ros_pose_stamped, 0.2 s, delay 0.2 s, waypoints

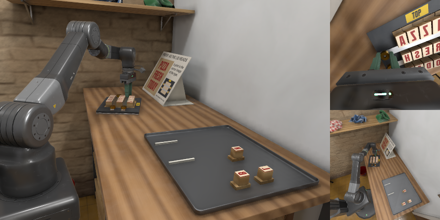R 579 504 41, 0 0 -100, -74 -67 0, 25. Base. Camera 78 -677 365, 51 80 -31, 85 -52 5
pose: {position: {x: 0.5794, y: 0.5037, z: 0.0408}, orientation: {x: 0.914, y: -0.406, z: 0.000, w: 0.001}}
gripper: {position: 0.0252}
base: {forward: 0.0000, left: 0.0000, turn_left: 0.000}

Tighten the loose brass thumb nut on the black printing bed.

pose: {position: {x: 0.5790, y: 0.5036, z: 0.0411}, orientation: {x: 0.618, y: -0.786, z: 0.000, w: 0.002}}
gripper: {position: 0.0004}
base: {forward: 0.0000, left: 0.0003, turn_left: 0.000}
